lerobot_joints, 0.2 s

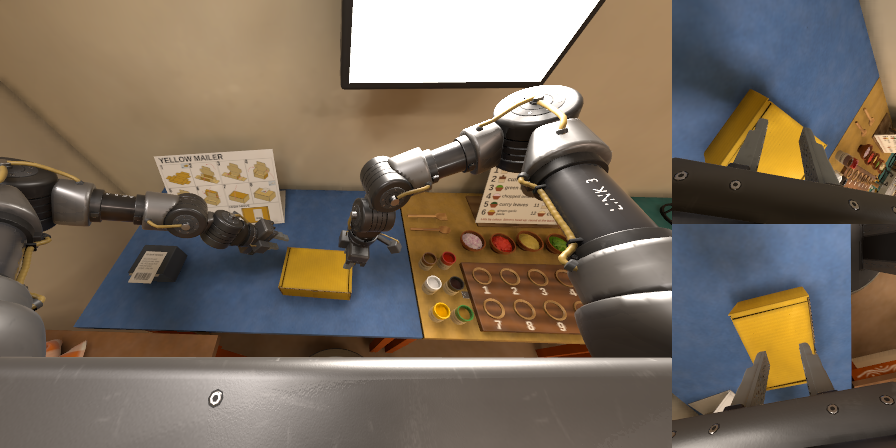R joints 92 11 -114 114 -56 -11 104, 413 -32 206, 1 20 -98, -100 8 0, 36. L joints 83 44 -124 113 -19 -21 -13, 496 184 157, 32 -46 -83, 33 -76 55, 38. Torso joints 894. Base. Head 0 54. Camera 124 3 780, 58 0 -81, 0 -100 0
{"right_j1.pos": 91.6, "right_j2.pos": 10.8, "right_j3.pos": -113.9, "right_j4.pos": 114.1, "right_j5.pos": -56.1, "right_j6.pos": -10.8, "right_j7.pos": 103.8, "right_grip.pos": 33, "left_j1.pos": 82.7, "left_j2.pos": 44.0, "left_j3.pos": -123.9, "left_j4.pos": 112.5, "left_j5.pos": -18.6, "left_j6.pos": -20.9, "left_j7.pos": -13.4, "left_grip.pos": 34, "t1.pos": 894.2, "forward.pos": 0.0, "left.pos": 0.0, "turn_left.pos": 0.0, "pan.pos": 0.1, "tilt.pos": 54.5}

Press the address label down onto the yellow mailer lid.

{"right_j1.pos": 87.9, "right_j2.pos": 11.9, "right_j3.pos": -117.2, "right_j4.pos": 106.3, "right_j5.pos": -52.0, "right_j6.pos": -10.9, "right_j7.pos": 94.7, "right_grip.pos": 33, "left_j1.pos": 76.2, "left_j2.pos": 57.3, "left_j3.pos": -123.0, "left_j4.pos": 113.2, "left_j5.pos": -7.0, "left_j6.pos": -13.9, "left_j7.pos": -16.7, "left_grip.pos": 34, "t1.pos": 893.9, "forward.pos": -0.2, "left.pos": 0.0, "turn_left.pos": 0.0, "pan.pos": 0.1, "tilt.pos": 54.5}
